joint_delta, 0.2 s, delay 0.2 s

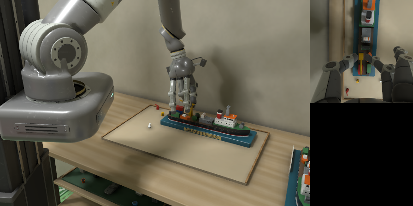R joints -46 47 22 98 -66 57 -160, 404 463 112, 30 -15 -94, -44 -90 0, 18, tips 0 -22 176, 30 99 175, 0 19 178, -30 98 175. Torso joints 868. Base. Camera 332 -660 567, -6 92 -39, 100 7 1

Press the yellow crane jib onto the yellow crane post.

R488510530415591605538506t500498500i500524483m500504500r500526483 B500500500
